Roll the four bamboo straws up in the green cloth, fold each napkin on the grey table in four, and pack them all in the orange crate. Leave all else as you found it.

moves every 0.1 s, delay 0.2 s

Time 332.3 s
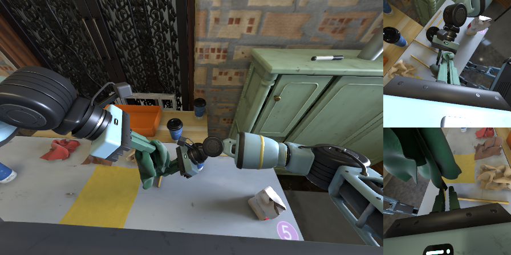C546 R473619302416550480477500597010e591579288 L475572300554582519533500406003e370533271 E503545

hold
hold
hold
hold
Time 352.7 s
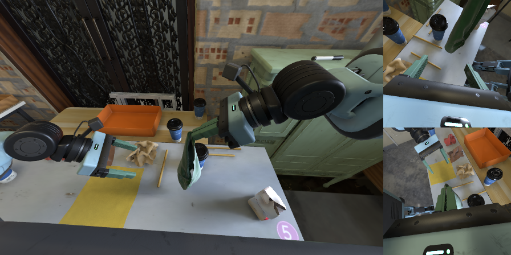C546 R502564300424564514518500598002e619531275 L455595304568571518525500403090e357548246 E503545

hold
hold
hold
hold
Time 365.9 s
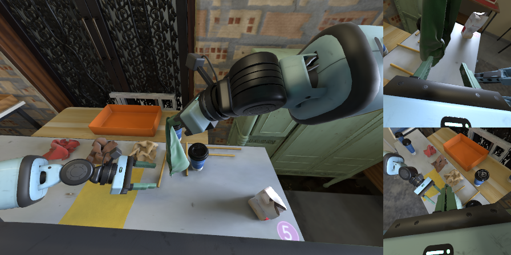C546 R487562312433564536548500588002e601521284 L468616301585550516519499402059e360558255 E503545

L514488503500505499481
L514489503500505499500
L514490503500505499500
L509493501500504499500
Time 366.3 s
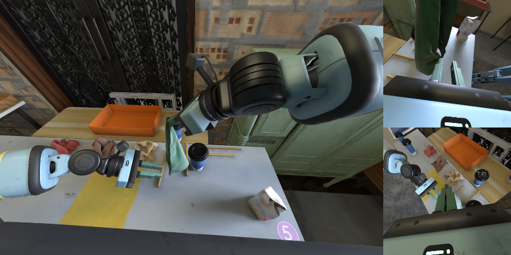C546 R487562312433564536548500588002e601521284 L475611303587548509511500401018e363559261 E503545

L503497500
hold
hold
hold
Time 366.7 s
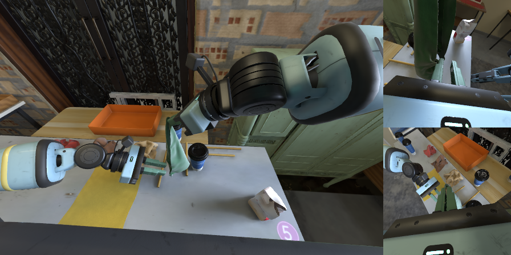C546 R487562312433564536548500588002e601521284 L478608303588547505506500400018e365559264 E503545

L506501501
L511501501
L514501501
L514501501e509496514
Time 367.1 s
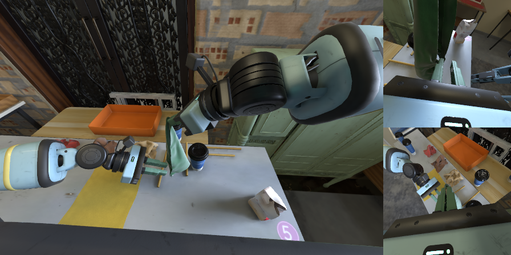C546 R487562312433564536548500588002e601521284 L479608303588547505506500400018e366559265 E503545

L514501501e509496514
L512501501500500500495e509497513
L507504500
L502504500500500500496
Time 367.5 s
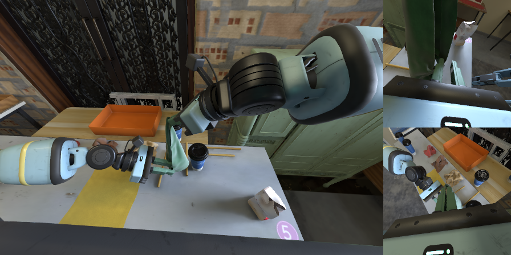C546 R487562312433564536548500588002e601521285 L485609304588547505506500400018e369559271 E503545

L500505499
L499506498
L499506498
L499507499
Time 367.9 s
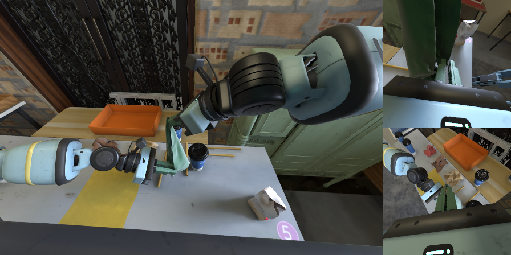C546 R487562312433564536548500588002e601521284 L486611304588547505506499400008e371559273 E503545

L498507499
L498507498
L498507498
L499507499
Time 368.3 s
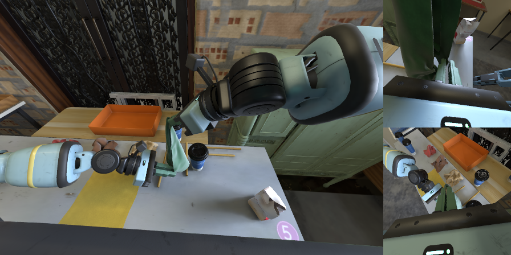C546 R487562312433564536548500588002e601521284 L486614303588547505506500400008e371561272 E503545

L499506499
L499506498
L499504499
hold
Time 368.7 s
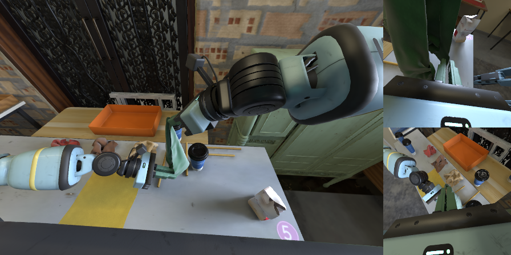C546 R487562312433564536548500588002e601521284 L485617303588547505506499400008e371563271 E503545

hold
hold
hold
hold
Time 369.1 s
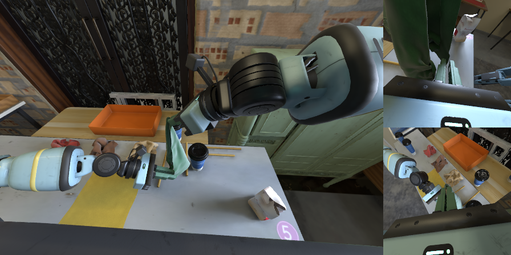C546 R487562312433564536548500588002e601521284 L485618302588547505506500400008e371564271 E503545

hold
hold
hold
hold
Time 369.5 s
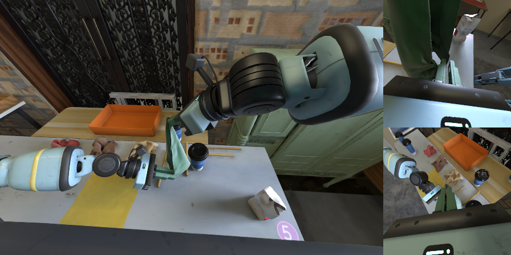C546 R487562312433564536548500588002e601521284 L485618302588547505506500400008e371564271 E503545

hold
hold
hold
hold
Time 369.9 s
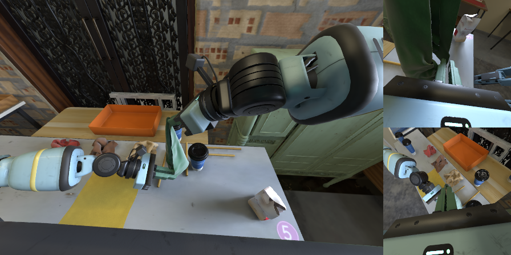C546 R487562312433564536548500588002e601521284 L485618302588547505506500400008e371564271 E503545

hold
L502502500
L505504500
L506506500
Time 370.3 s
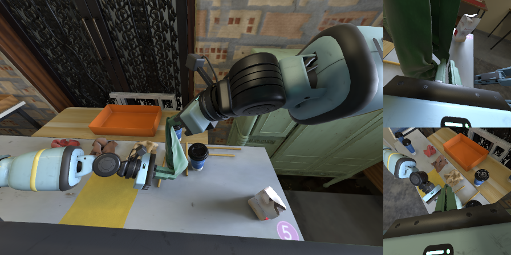C546 R487562312433564536548500588002e601521284 L485618302588547505506500400008e371564271 E503545

L505505500
L503503500
hold
hold
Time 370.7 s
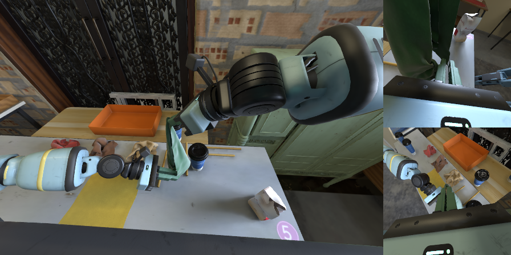C546 R487562312433564536548500588002e601521284 L488620302588547505506500400008e372565273 E503545

L500500500500500500495
hold
hold
hold
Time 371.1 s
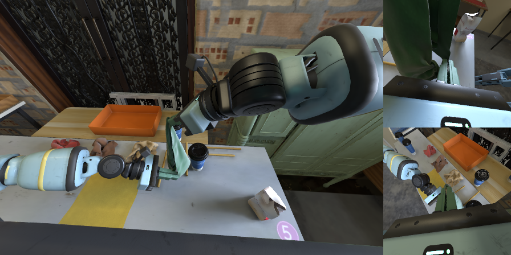C546 R487562312433564536548500588002e601521284 L488620302588547505506500400001e373565274 E503545

hold
hold
hold
hold
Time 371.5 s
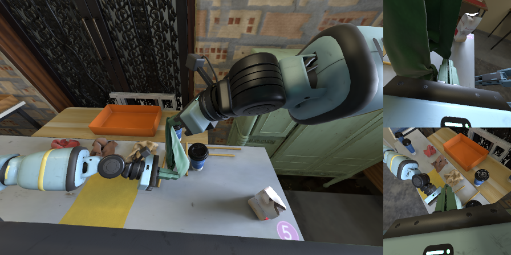C546 R487562312433564536548500588002e601521284 L488620302588547505506500400001e373565274 E503545

hold
hold
hold
hold
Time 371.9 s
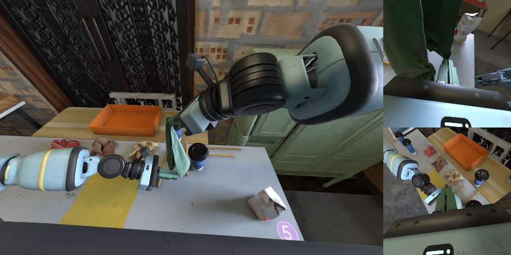C546 R487562312433564536548500588002e601521284 L488620302588547505506500400001e373565274 E503545

hold
hold
hold
hold
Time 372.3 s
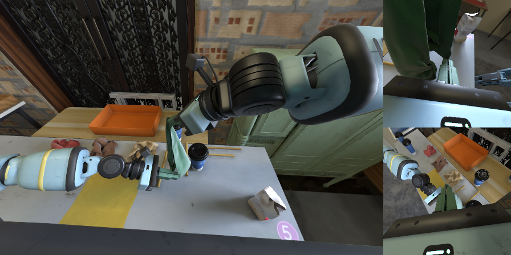C546 R487562312433564536548500588002e601521284 L488620302588547505506500400001e373565274 E503545

hold
hold
hold
hold
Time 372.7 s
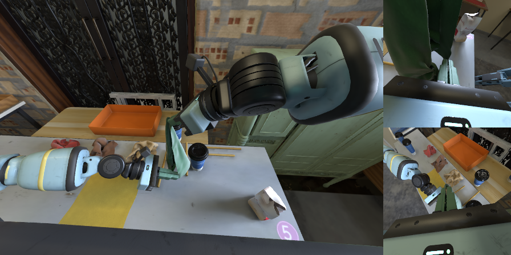C546 R487562312433564536548500588002e601521284 L488620302588547505506500400001e373565274 E503545

hold
hold
hold
hold
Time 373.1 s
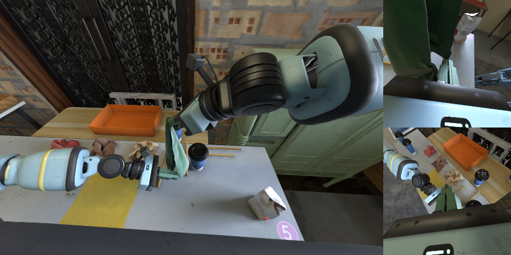C546 R487562312433564536548500588002e601521284 L488620302588547505506500400001e373565274 E503545

hold
hold
hold
hold
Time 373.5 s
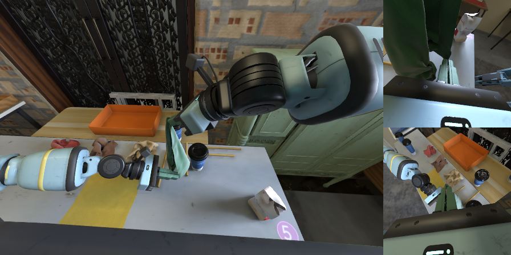C546 R487562312433564536548500588002e601521284 L488620302588547505506500400001e373565274 E503545

hold
hold
hold
hold
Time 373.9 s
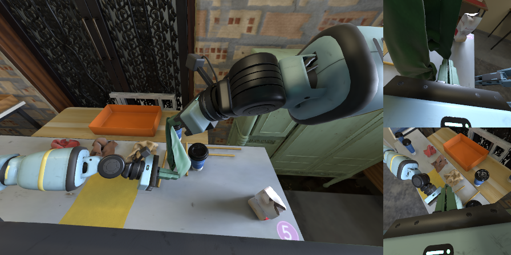C546 R487562312433564536548500588002e601521284 L488620302588547505506500400001e373565274 E503545

hold
hold
hold
hold
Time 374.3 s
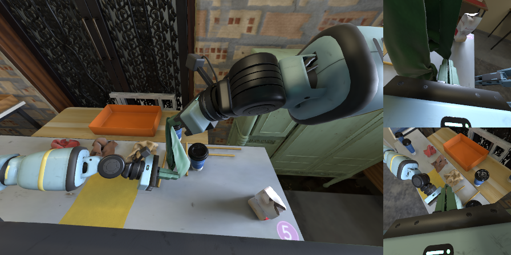C546 R487562312433564536548500588002e601521284 L488620302588547505506500400001e373565274 E503545

hold
hold
hold
hold
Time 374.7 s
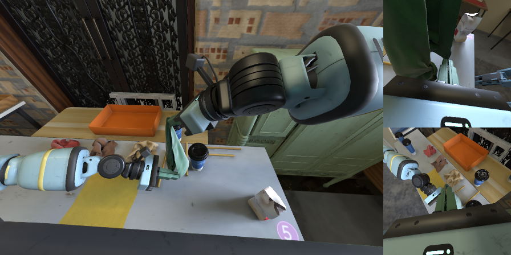C546 R487562312433564536548500588002e601521284 L488620302588547505506500400001e373565274 E503545

hold
hold
hold
hold
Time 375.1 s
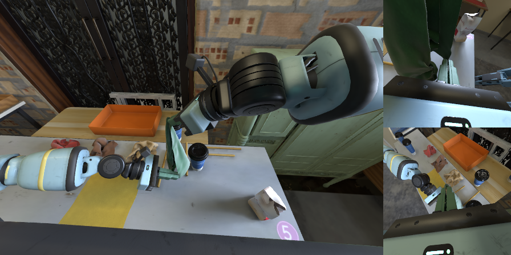C546 R487562312433564536548500588002e601521284 L488620302588547505506500400001e373565274 E503545

hold
hold
hold
hold
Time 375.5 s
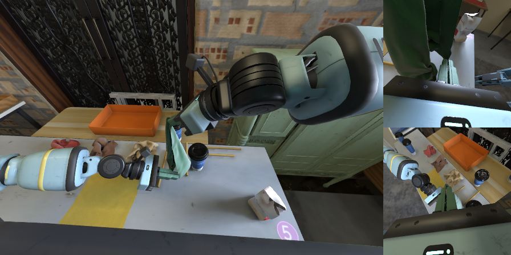C546 R487562312433564536548500588002e601521284 L488620302588547505506500400001e373565274 E503545

hold
hold
hold
hold
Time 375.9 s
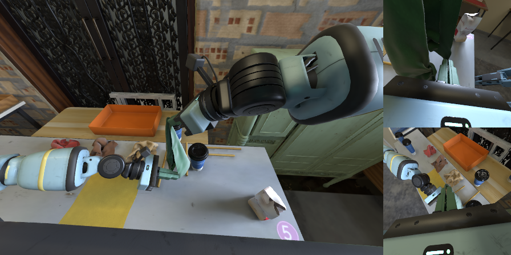C546 R487562312433564536548500588002e601521284 L488620302588547505506500400001e373565274 E503545

hold
hold
hold
hold
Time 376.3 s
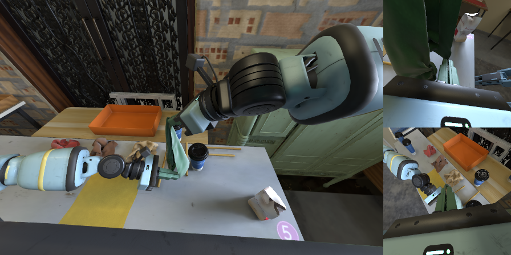C546 R487562312433564536548500588002e601521284 L488620302588547505506500400001e373565274 E503545

hold
hold
hold
hold
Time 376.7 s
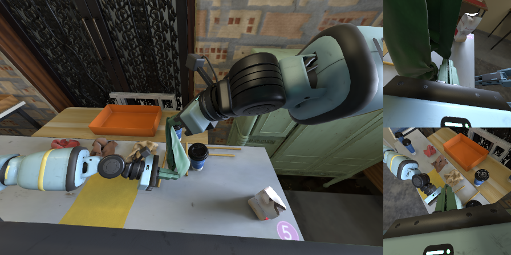C546 R487562312433564536548500588002e601521284 L488620302588547505506500400001e373565274 E503545

hold
hold
hold
hold
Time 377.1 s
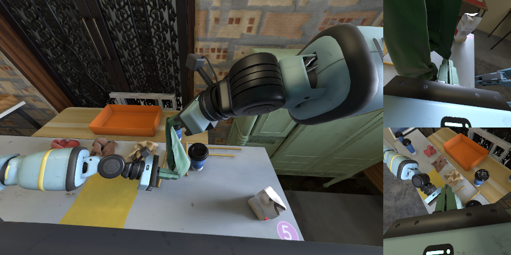C546 R487562312433564536548500588002e601521284 L488620302588547505506500400001e373565274 E503545

hold
R504499500500499500500 L489496501500499501500
R507498499500498500500 L478493502500499502500
R509497499500497500500 L474491502500499503500e484489481
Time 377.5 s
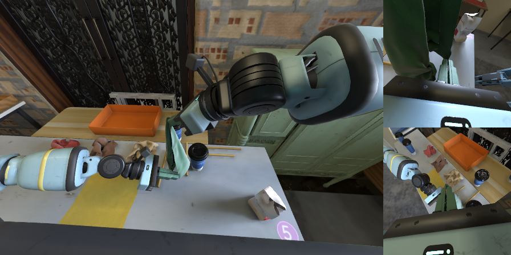C546 R487562312433564536548500588002e601521284 L487620302588547505506499400001e373565273 E503545

R509497499500497500500e510499494 L475491502500499503500e486488482
R509497500500497500500e509498494 L475490503500499502500e487488481
R508498499500496500500 L475490503500499502500e488490480
R507502499500496499500 L475489503499499503500
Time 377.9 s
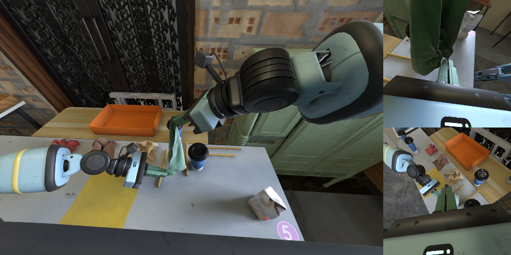C546 R491561311432565534545500590002e605521282 L477616303586551507508500400001e366561266 E503545

R506503499500497499500 L476487503499499503500
R506504499500497499500 L477485503500499503500
R506504499499497500500 L477485503500499503500
R506503499500497500500 L477485504500499503500
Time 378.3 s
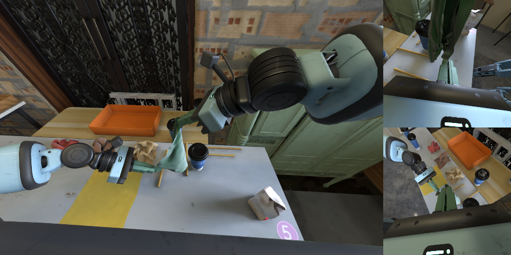C546 R494562311430565530539500592002e608522281 L465611305584554508510499400001e361557257 E503545

R505504498500497500500 L478485504500499503500
R504506498500497499500 L479483505499499502500
R502508498500497499500 L481481505499499502500
R501508498500497500500 L482481504500499503500
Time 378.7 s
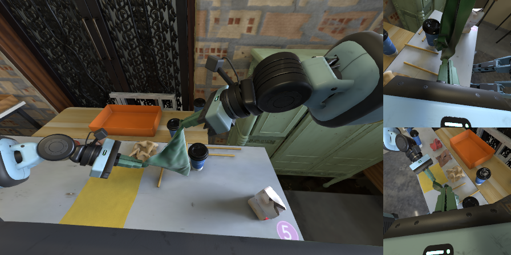C546 R496564310429565526535500594002e611524280 L455604306581558509511500401001e358553249 E503545

R501509498500497500500 L482481504500499503500
R501509498499497499500 L482480504500499503500
R501509498499497499500 L482480504499498503500
R498509498500497500500 L485479505499499503500
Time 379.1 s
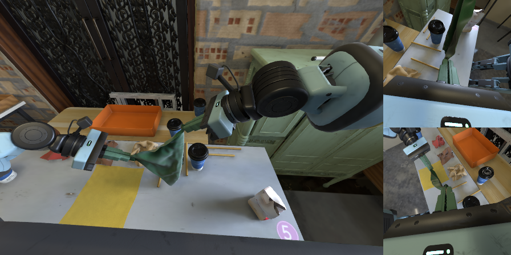C546 R497567310428566523531500595002e612527280 L447595308579561510513500401001e356550244 E503545

R496511498500497500500 L487478505499499503500
R495512498500497499500e496502504 L488478505500499502500
R494511498500497499500 L488478505500499502500
R494510498500497500500 L488478504500499503500
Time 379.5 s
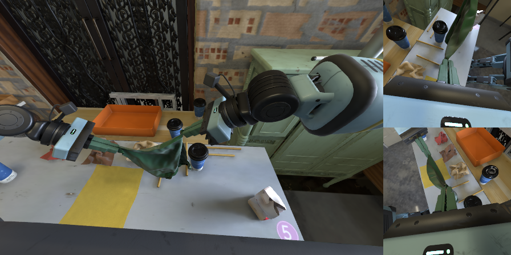C546 R496572309428567519526500596002e611530281 L441585310576564511515500401001e355548240 E503545

R495511499500497500500 L489479504499499503500
L494487503
R499502500 L498496501
hold
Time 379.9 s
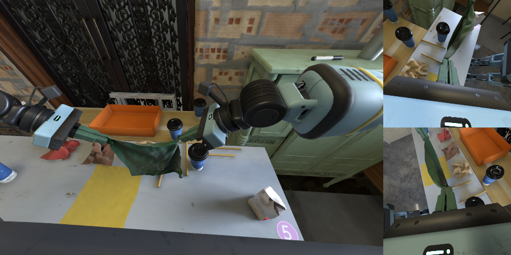C546 R494576308428567516522500598002e609532283 L436576312573567512516499401001e355547240 E503545

hold
hold
hold
hold
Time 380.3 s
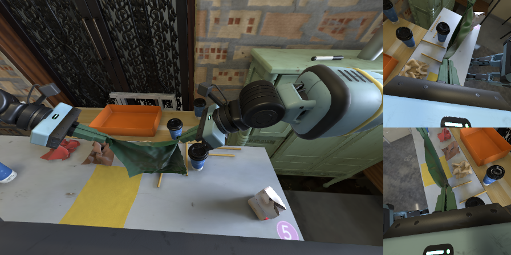C546 R494576308427567516522500598002e609532283 L436576312573567512516499401001e355547240 E503545

hold
hold
hold
hold
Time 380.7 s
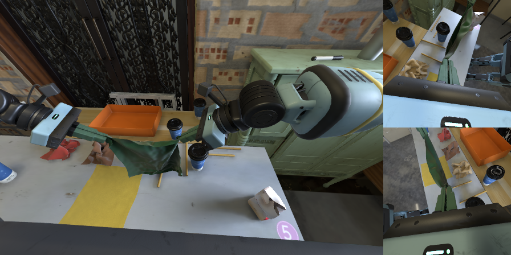C546 R494576308427567516522500598002e609532283 L436576312573567512516499401001e355547240 E503545

hold
hold
hold
hold
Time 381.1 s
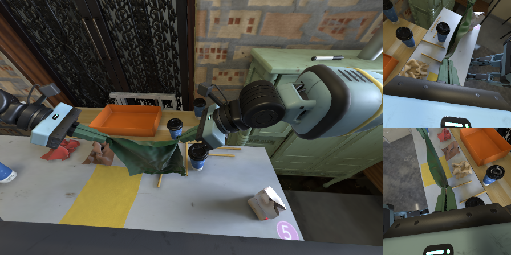C546 R494576308427567516522500598002e609532283 L436576312573567512516499401001e355547240 E503545

hold
hold
hold
hold
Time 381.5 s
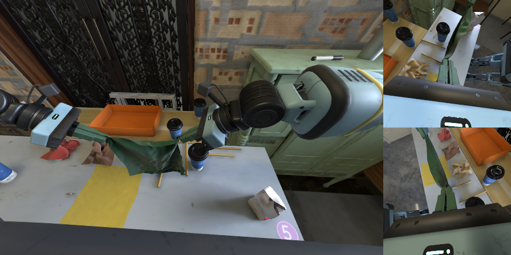C546 R494576308427567516522500598002e609532283 L436576312573567512516499401001e355547240 E503545

hold
hold
hold
hold
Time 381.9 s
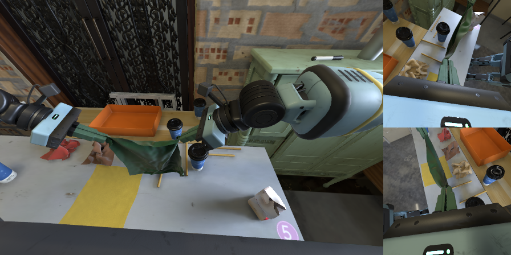C546 R494576308427567516522500598002e609532283 L436576312573567512516499401001e355547240 E503545

hold
hold
hold
hold
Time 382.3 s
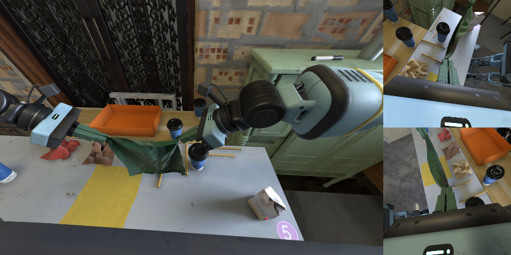C546 R494576308427567516522500598002e609532283 L436576312573567512516499401001e355547240 E503545

hold
hold
hold
hold
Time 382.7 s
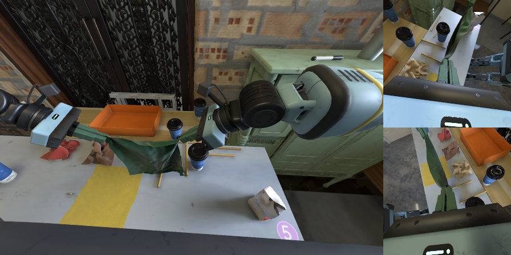C546 R494576308427567516522500598002e609532283 L436576312573567512516499401001e355547240 E503545

hold
hold
hold
hold
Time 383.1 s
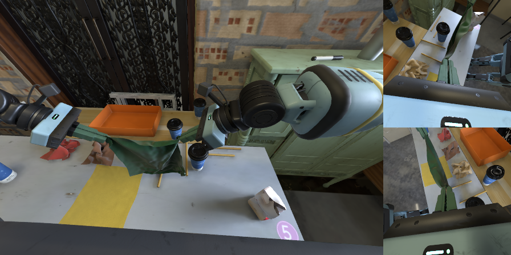C546 R494576308427567516522500598002e609532283 L436576312573567512516499401001e355547240 E503545

hold
hold
hold
hold
